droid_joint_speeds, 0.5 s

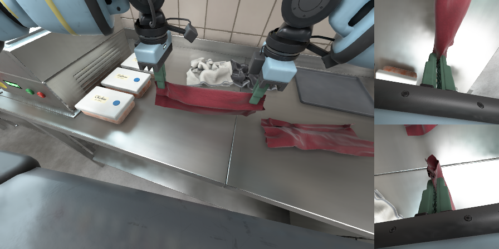R joints 131 29 -87 98 102 -97 -18, 500 -110 134, 0 1 -100, -100 3 0, 3. L joints 137 35 -95 98 -74 93 -30, 511 156 134, -1 0 -100, -100 4 0, 4. Torso joints 381. Base. Head 12 54. Camera 195 15 393, 57 12 -81, 20 -98 0

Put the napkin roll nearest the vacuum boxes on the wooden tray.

[0.01, 0.14, 0.06, -0.16, -0.02, -0.11, -0.53, 1.00, 0.06, -0.22, 0.04, -0.07, 0.07, 0.01, 0.40, 1.00, 0.000, 0.000, 0.000, 0.000, 0.00, 0.00]
